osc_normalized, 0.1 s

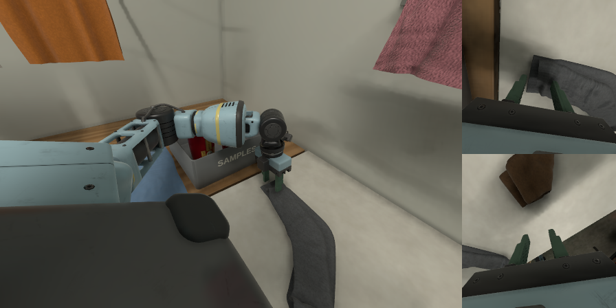R 412 -175 895, 0 0 -100, -43 -90 0, 39. L 511 336 806, 7 -14 -99, -3 -99 13, 49. Base. Head 58 38. Camera 185 71 1237, 42 67 -61, 85 -53 0

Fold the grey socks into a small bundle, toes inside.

[0.000, 0.000, 0.000, 0.000, 0.000, 0.000, 0.29, 0.000, 0.000, 0.000, 0.000, 0.000, 0.000, 0.11, 0.000, 0.000, 0.000, 0.000, 0.000]
